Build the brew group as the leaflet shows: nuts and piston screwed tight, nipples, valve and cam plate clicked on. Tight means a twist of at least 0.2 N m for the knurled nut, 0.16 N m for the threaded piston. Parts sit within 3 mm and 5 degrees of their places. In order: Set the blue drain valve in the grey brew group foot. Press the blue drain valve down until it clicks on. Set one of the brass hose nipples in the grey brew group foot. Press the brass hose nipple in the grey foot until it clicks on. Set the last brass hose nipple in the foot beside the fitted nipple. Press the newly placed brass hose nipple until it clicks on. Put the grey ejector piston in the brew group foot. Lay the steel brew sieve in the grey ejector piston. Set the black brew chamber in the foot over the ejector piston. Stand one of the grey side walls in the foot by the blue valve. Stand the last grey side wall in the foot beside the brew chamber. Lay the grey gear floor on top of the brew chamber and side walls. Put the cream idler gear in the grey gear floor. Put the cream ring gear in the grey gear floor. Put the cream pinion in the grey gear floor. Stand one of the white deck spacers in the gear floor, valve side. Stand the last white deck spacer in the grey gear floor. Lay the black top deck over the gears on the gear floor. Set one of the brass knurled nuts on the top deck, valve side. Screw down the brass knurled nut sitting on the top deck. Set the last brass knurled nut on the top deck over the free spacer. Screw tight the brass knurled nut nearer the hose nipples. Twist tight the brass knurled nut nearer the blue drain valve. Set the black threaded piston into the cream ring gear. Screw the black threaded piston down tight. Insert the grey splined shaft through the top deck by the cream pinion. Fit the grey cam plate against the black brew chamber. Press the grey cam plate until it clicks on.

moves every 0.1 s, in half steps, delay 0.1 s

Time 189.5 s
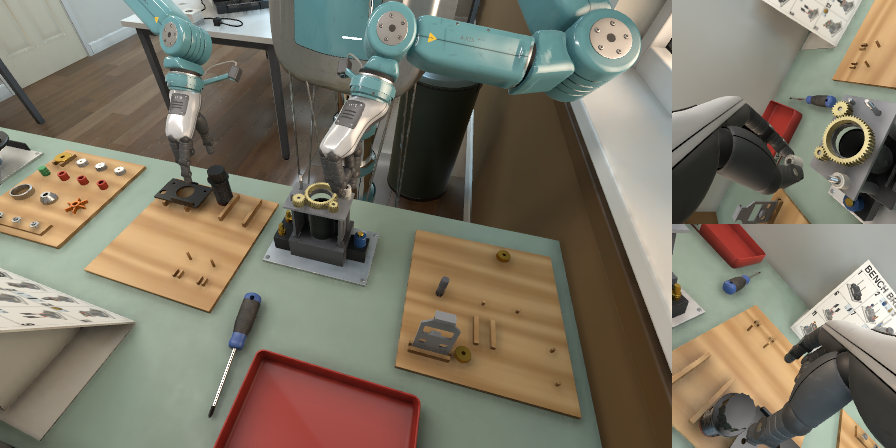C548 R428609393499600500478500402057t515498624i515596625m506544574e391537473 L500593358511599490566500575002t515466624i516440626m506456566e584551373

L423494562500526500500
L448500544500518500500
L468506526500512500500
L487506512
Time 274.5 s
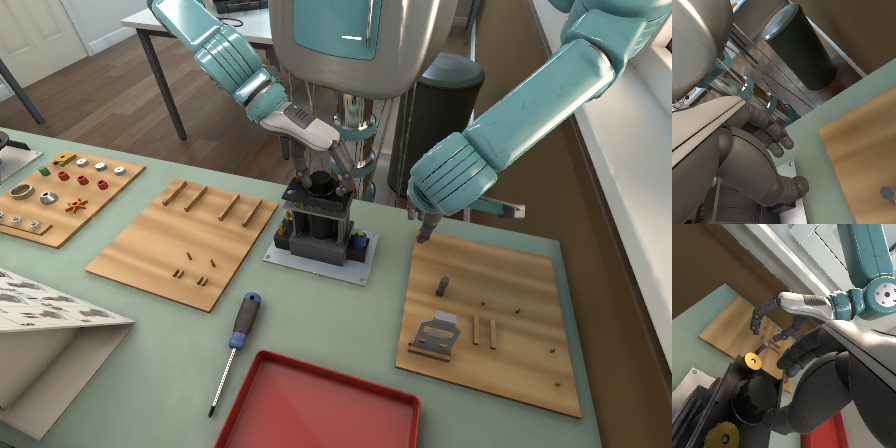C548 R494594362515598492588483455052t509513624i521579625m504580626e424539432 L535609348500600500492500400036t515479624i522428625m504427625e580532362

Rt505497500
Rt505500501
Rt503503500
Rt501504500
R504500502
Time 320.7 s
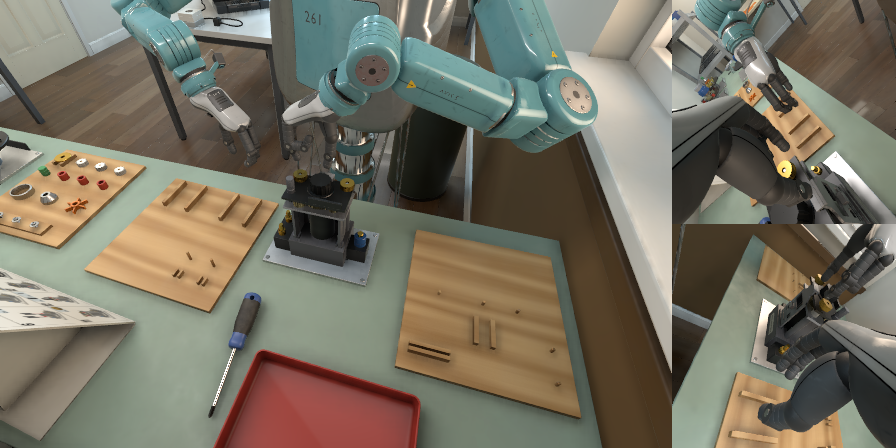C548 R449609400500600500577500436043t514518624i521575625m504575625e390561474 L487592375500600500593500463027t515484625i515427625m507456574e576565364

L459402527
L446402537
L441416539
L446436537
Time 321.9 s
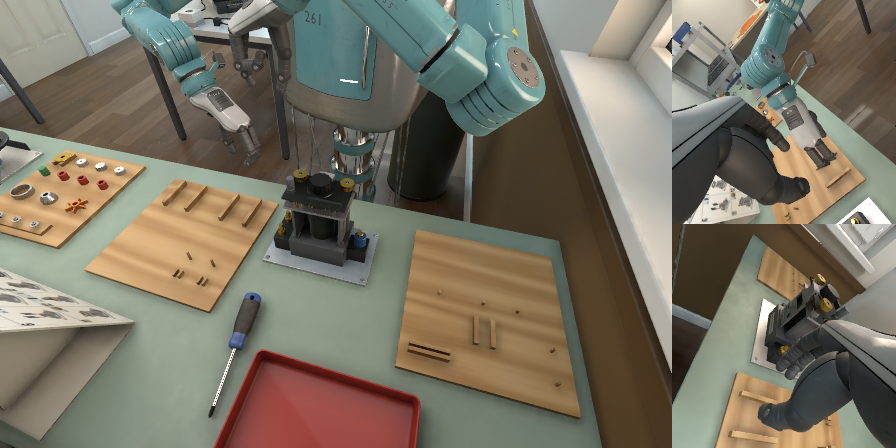C548 R449609400500600501577500436043t514518624i521575625m504575625e390561474 L470564387500600500593500463023t515480625i515427625m507456574e549554357

hold
hold
hold
hold
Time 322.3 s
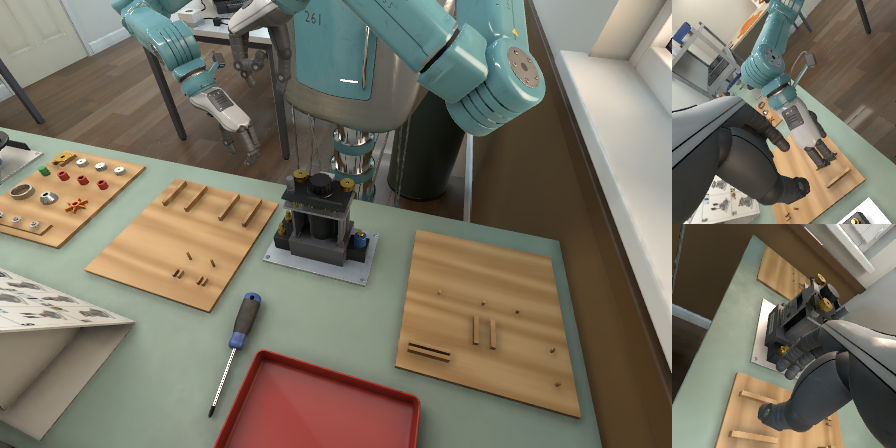C548 R449609400500600501577500436043t514518624i521575625m504575625e390561474 L470564387500600500593500463023t515480625i515427625m507456574e549554357

hold
hold
hold
hold
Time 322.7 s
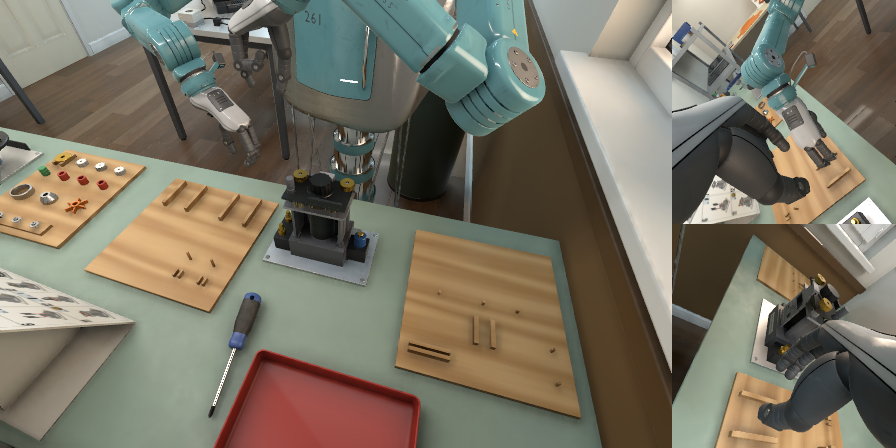C548 R449609400500600501577500436043t514518624i521575625m504575625e390561474 L470564387500600500593500463023t515480625i515427625m507456574e549554357

done
